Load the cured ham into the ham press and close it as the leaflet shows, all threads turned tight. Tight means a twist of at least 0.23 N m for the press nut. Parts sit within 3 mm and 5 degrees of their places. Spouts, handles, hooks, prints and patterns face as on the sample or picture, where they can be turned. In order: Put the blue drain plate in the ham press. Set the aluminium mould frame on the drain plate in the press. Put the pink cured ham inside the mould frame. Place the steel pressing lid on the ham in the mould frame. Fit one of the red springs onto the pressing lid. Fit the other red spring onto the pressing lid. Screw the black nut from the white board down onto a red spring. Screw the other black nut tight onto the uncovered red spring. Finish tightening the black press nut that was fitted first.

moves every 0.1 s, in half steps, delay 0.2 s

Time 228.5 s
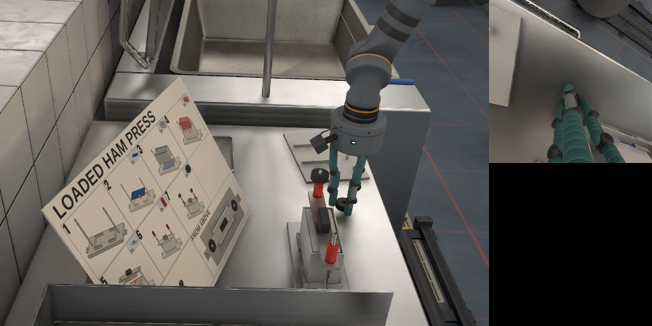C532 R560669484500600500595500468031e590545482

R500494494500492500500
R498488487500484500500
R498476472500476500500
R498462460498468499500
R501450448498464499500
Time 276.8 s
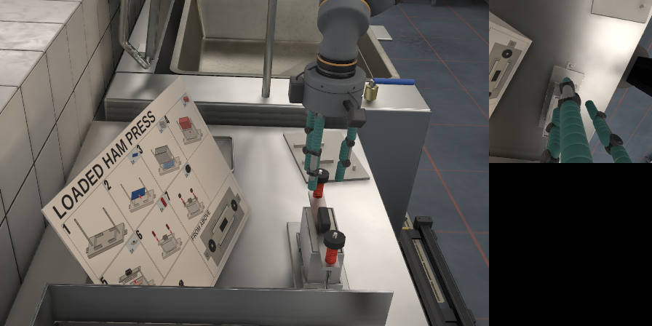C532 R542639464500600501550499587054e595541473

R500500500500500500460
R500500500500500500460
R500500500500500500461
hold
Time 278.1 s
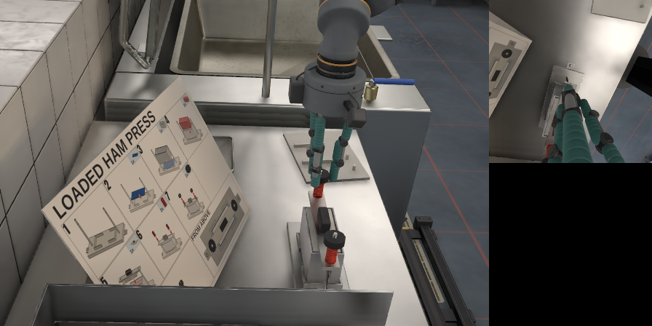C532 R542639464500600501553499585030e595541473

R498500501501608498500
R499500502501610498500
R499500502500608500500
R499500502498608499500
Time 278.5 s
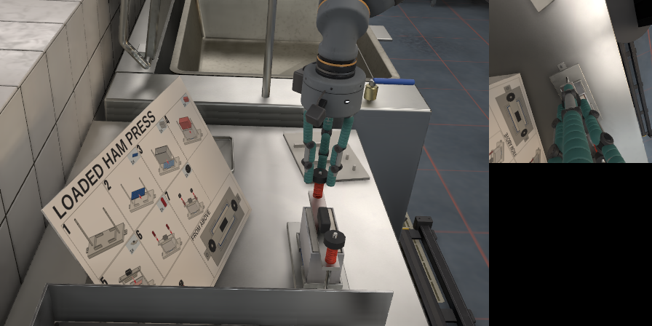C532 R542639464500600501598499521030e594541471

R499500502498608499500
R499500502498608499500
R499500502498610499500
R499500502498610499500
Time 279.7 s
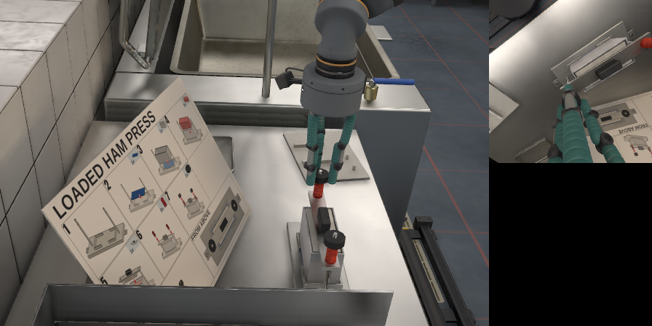C532 R542639464500600500521500402030e595541467

R500500500499390502500
R500500500499390502500
R500500500500390500500
R500500500500388500500e497502518
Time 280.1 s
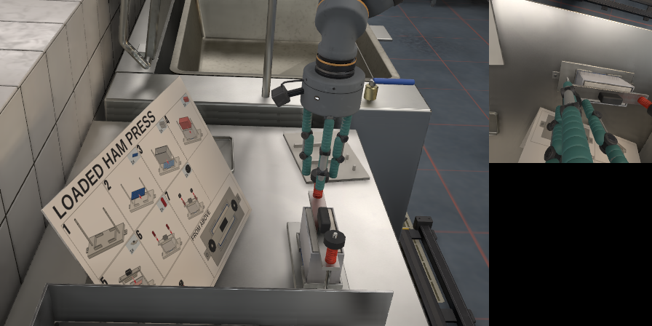C532 R542639464500600500586500449040e595541469

R500500500500388500500
R499500502500390500500
R500500500500390500500
R501500498500390500500
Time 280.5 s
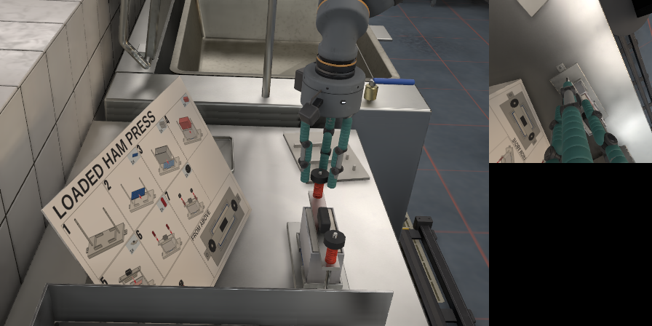C532 R542639464500600501595499530040e594541471

R500500500498390499500
R500500500498390499500
R500500500500390500500
R500500500500390500500
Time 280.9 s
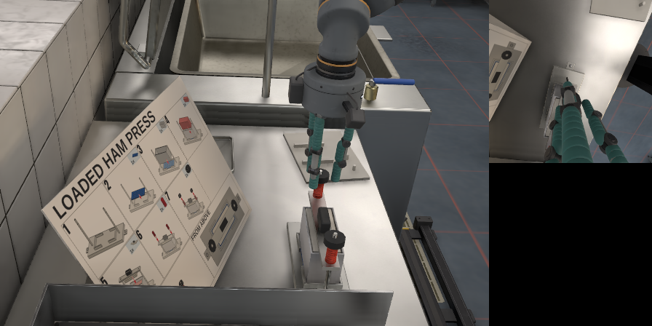C532 R542639464500600501542499591040e594542473

R500500500500388500500
R500500500500388500500
R500500500499390502500
R500500500500390500500
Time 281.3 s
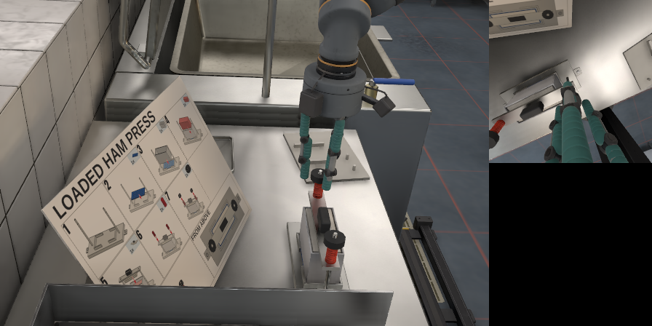C532 R542639464500600501461499592040e595542475

R500500500500390500500
R498500499500390500500
R500500500500390500460
R500500500500388500500
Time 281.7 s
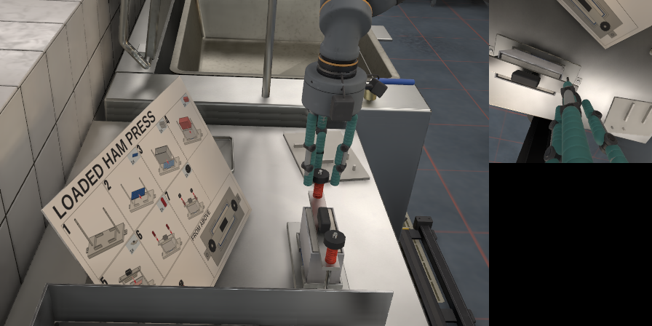C532 R542639464499600500406499533040e595542476

R500500500500396500500
R500500500500436500500
R501500498500478500500
hold
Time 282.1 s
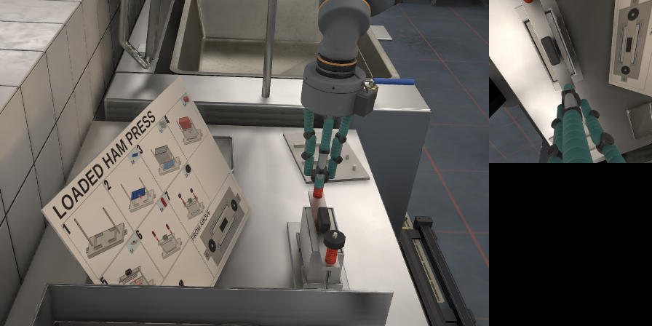C532 R541639464500600500409500458031e595543478

hold
hold
hold
R502500499500542500500
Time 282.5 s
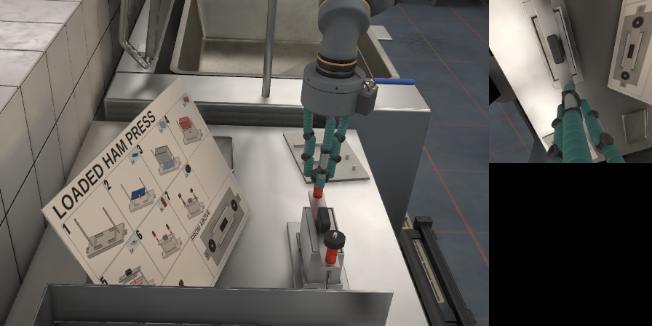C532 R541639464500600500411499454030e595543478

R501500498500586500500
R501500498500602500500
R501500498500602500500
R501500498498602499500
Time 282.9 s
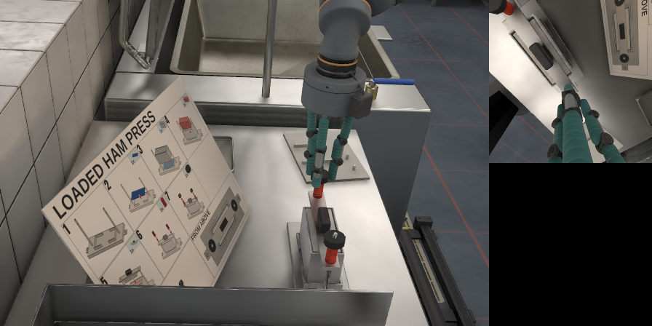C532 R542639464499600500400499493030e595543477

R501500498498604499500
R501500498498604499500
R501500498498598499500
R501500498498574499500
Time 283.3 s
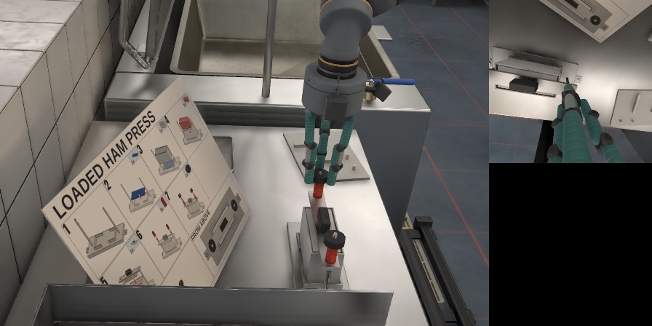C532 R542639464499600501423499564030e595542476

R501500498498548499500
R498500499498538499500
R498500499498536499500
R498500499498534499500
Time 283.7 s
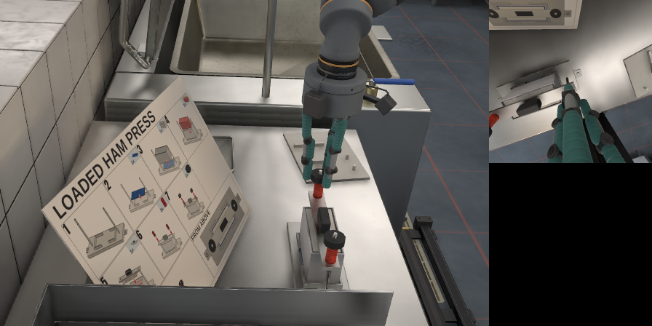C532 R542639464499600501463499593030e595542474

R498500499498538499500
R498500499498562499500
R498500499498588499500
R498500499498600499500
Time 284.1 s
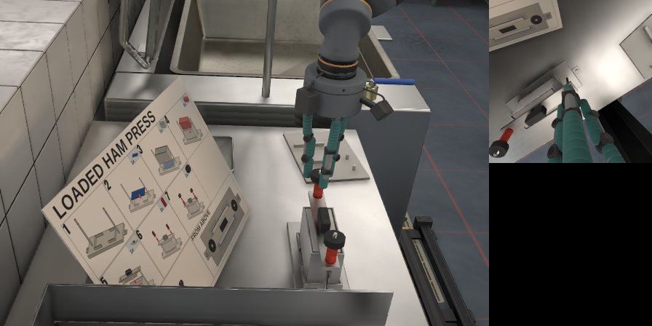C532 R542639464500600501492499600030e595542474

R498500499498602499500
R498500499498604499500
R498500499498600499500
R498500499498576499500
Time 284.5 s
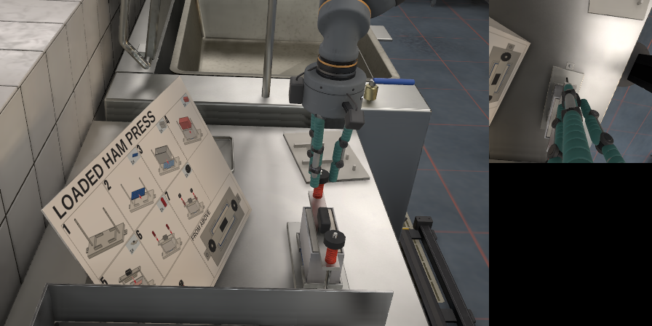C532 R542639464500600502561499579030e594541472

R498500499498550499500e500502508
R500500500498536499500
R499500502498534499500
R499500502498536499500
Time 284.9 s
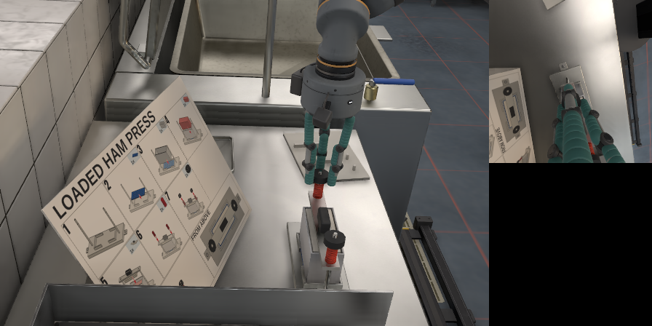C532 R542639464501600501592499540030e594541472

R499500502498536499500
R500500500498534499500
R500500500498534499500
R499500502498536499500
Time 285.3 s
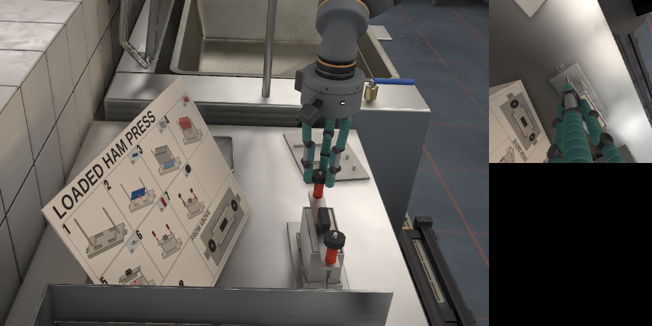C532 R542639464501600501599499515030e594542471

R499500502498536499500
R499500502498534499500
R499500502498534499500
R499500502498534499500
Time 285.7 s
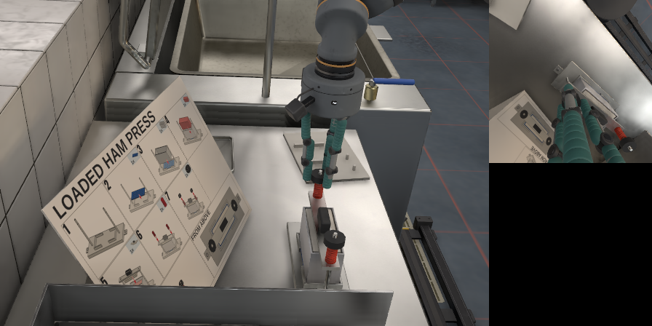C532 R542639464501600501599499490030e594541471

R499500502498536501500
R499500502498536501500
R499500502498534499500
R499500502498534499500
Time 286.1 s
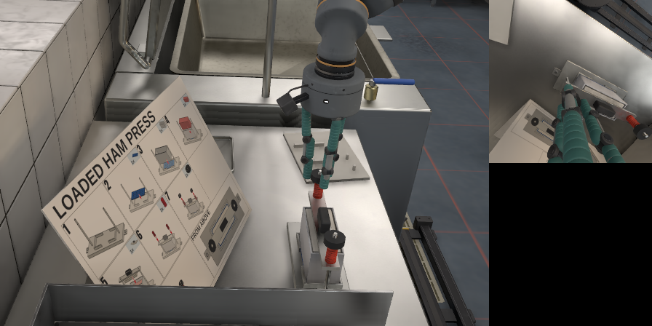C532 R542639464501600500594499465030e594541470

R499500502500536500500
R499500502500536500500
R499500502498534499500
R499500502498534499500
